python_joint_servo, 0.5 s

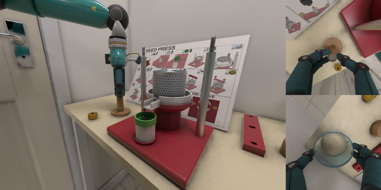R joints 111 57 -80 79 95 -84 -80, 606 -190 58, 0 0 -100, -59 81 0, 90, tips 0 -54 146, 12 54 147, -12 53 147. L joints 97 97 -70 119 -82 82 -89, 440 339 78, -1 1 -100, -70 -71 0, 15, tips 0 16 145, 12 -16 146, -12 -17 146. Torso joints 364. Base. Head 34 15. Camera 169 53 174, 80 55 -26, 56 -83 0
right.servo_j([1.944, 0.998, -1.397, 1.373, 1.656, -1.475, -1.397])
right.gripper.move(0.090)
right.move_thumb(0.000, -0.054, 0.146)
right.move_index(0.012, 0.054, 0.147)
right.move_middle(-0.012, 0.053, 0.147)
left.servo_j([1.686, 1.687, -1.214, 2.074, -1.439, 1.425, -1.549])
left.gripper.move(0.015)
left.move_thumb(0.000, 0.016, 0.145)
left.move_index(0.012, -0.016, 0.146)
left.move_middle(-0.012, -0.017, 0.146)
torso.move(0.364)
base.move(0.000, 0.000, 0.000)
head.move(0.600, 0.262)

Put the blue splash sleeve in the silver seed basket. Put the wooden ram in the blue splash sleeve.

right.servo_j([2.044, 0.991, -1.395, 1.432, 1.717, -1.542, -1.309])
right.gripper.move(0.075)
right.move_thumb(0.000, -0.040, 0.146)
right.move_index(0.012, 0.042, 0.147)
right.move_middle(-0.012, 0.043, 0.147)
left.servo_j([1.687, 1.688, -1.214, 2.073, -1.438, 1.425, -1.550])
left.gripper.move(0.000)
left.move_thumb(0.000, -0.001, 0.138)
left.move_index(0.012, -0.003, 0.141)
left.move_middle(-0.012, -0.003, 0.141)
head.move(0.597, 0.261)
